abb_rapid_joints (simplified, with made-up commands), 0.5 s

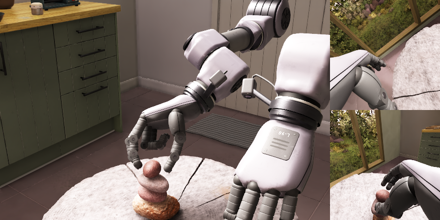R joints 1 -3 91 146 42 -90, 559 -194 900, 61 24 -76, 45 -89 8, 39, tips 15 19 124, 23 74 125, 5 74 126, -11 40 66, -27 38 59. L joints 27 -13 63 164 54 -172, 624 29 917, 0 0 -100, -100 0 0, 96, tips 15 12 123, 26 -105 124, 5 -106 125, -16 -106 122, -40 -102 103. Torso joints 608. Camera 1024 187 1253, -73 -56 -39, -60 80 0
T_ROB_R: MoveAbsJ [0.6,-2.6,90.5,146.3,42.0,-90.1], v10, fine, tool0;
T_ROB_R: g_MoveTo 39.4;
T_ROB_R: Set_thumb [15.1,19.3,124.3];
T_ROB_R: Set_index [22.9,73.8,125.4];
T_ROB_R: Set_middle [5.0,73.7,125.9];
T_ROB_R: Set_ring [-11.3,40.0,65.7];
T_ROB_R: Set_little [-27.1,37.9,59.1];
T_ROB_L: MoveAbsJ [27.0,-13.2,62.7,163.6,53.5,-172.4], v10, fine, tool0;
T_ROB_L: g_MoveTo 96.0;
T_ROB_L: Set_thumb [15.0,12.0,123.1];
T_ROB_L: Set_index [25.9,-105.4,124.4];
T_ROB_L: Set_middle [5.0,-106.2,125.3];
T_ROB_L: Set_ring [-16.1,-106.3,121.7];
T_ROB_L: Set_little [-39.7,-102.0,103.2];
Set_torso [607.8];

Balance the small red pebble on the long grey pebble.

T_ROB_R: MoveAbsJ [-1.1,-2.2,95.7,148.7,44.9,-92.9], v50, fine, tool0;
T_ROB_R: g_MoveTo 63.7;
T_ROB_R: Set_thumb [15.0,6.6,124.4];
T_ROB_R: Set_index [24.2,87.0,125.4];
T_ROB_R: Set_middle [5.0,87.9,125.1];
T_ROB_R: Set_ring [-11.4,40.0,66.0];
T_ROB_R: Set_little [-27.4,37.8,58.7];
